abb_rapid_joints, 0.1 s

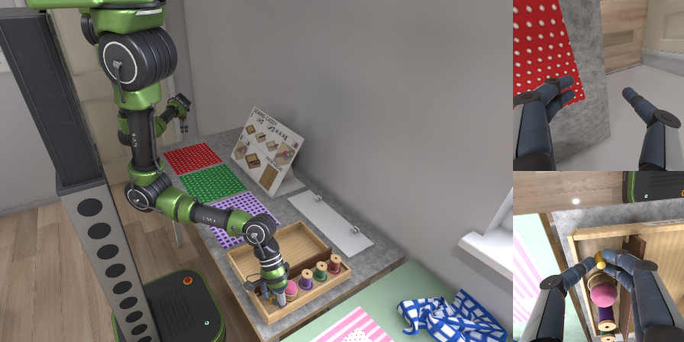R joints 52 -16 106 -24 -61 -135, 263 -500 58, 4 4 -100, 0 100 4, 8, tips 0 -12 145, 12 13 147, -12 12 147. L joints 41 -5 103 -43 -49 -130, 375 596 138, 8 37 -93, 21 90 38, 69, tips 0 44 146, 12 -43 146, -12 -43 146. Torso joints 747. Base. Camera -36 -910 837, 42 72 -56, 86 -50 0
T_ROB_R: MoveAbsJ [51.5,-15.7,106.4,-24.0,-60.6,-134.6], vmax, fine, tool0;
T_ROB_R: g_MoveTo 8.0;
T_ROB_R: Set_thumb [0.0,-12.5,145.1];
T_ROB_R: Set_index [11.5,13.2,146.7];
T_ROB_R: Set_middle [-11.5,12.1,146.5];
T_ROB_L: MoveAbsJ [41.4,-5.3,102.5,-43.0,-49.1,-130.2], vmax, fine, tool0;
T_ROB_L: g_MoveTo 69.4;
T_ROB_L: Set_thumb [0.0,44.0,145.6];
T_ROB_L: Set_index [11.5,-42.5,146.5];
T_ROB_L: Set_middle [-11.5,-42.5,146.5];
Set_torso [747.4];
Set_base [0.0,0.0,0.0];

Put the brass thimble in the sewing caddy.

T_ROB_R: MoveAbsJ [51.8,-15.7,104.6,-24.0,-58.7,-133.9], vmax, fine, tool0;
T_ROB_R: g_MoveTo 0.0;
T_ROB_R: Set_thumb [0.0,-7.5,143.5];
T_ROB_R: Set_index [11.5,8.0,144.9];
T_ROB_R: Set_middle [-11.5,8.6,145.4];
T_ROB_L: g_MoveTo 69.7;
T_ROB_L: Set_thumb [0.0,43.6,144.9];
T_ROB_L: Set_index [11.5,-42.9,146.5];
T_ROB_L: Set_middle [-11.5,-42.9,146.5];
